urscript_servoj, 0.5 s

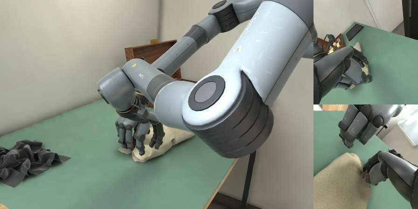R joints 68 17 -99 69 103 -26 -37, 503 112 797, -2 -2 -100, 2 100 -2, 0, tips 18 44 120, 25 61 125, 6 54 124, -14 43 56. L joints 7 46 -31 111 77 -73 -66, 406 166 845, -1 0 -100, 16 99 -1, 36, tips 16 -20 124, 26 -73 124, 6 -73 125, -13 -40 67. Torso joints 761. Base. Camera 42 745 1224, 48 -81 -34, -85 -52 4
servoj([1.1875, 0.2918, -1.7243, 1.2098, 1.7935, -0.4545, -0.6394]) # right
rq_move(255) # right
set_thumb([0.018, 0.044, 0.120]) # right
set_index([0.025, 0.061, 0.125]) # right
set_middle([0.006, 0.054, 0.124]) # right
set_ring([-0.014, 0.043, 0.056]) # right
servoj([0.1240, 0.8103, -0.5408, 1.9302, 1.3400, -1.2692, -1.1558]) # left
rq_move(159) # left
set_thumb([0.016, -0.020, 0.124]) # left
set_index([0.026, -0.073, 0.124]) # left
set_middle([0.006, -0.073, 0.125]) # left
set_ring([-0.013, -0.040, 0.067]) # left
set_torso([0.761])
set_base([0.000, 0.000, 0.0000])

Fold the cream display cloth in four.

servoj([1.2356, 0.3277, -1.7369, 1.2847, 1.7680, -0.4519, -0.5638]) # right
set_thumb([0.020, 0.061, 0.113]) # right
set_index([0.024, 0.045, 0.119]) # right
set_middle([0.006, 0.044, 0.118]) # right
set_ring([-0.013, 0.043, 0.056]) # right
servoj([0.1250, 0.8099, -0.5411, 1.9291, 1.3401, -1.2695, -1.1558]) # left
set_thumb([0.017, -0.020, 0.124]) # left
set_base([0.000, 0.000, 0.0003])
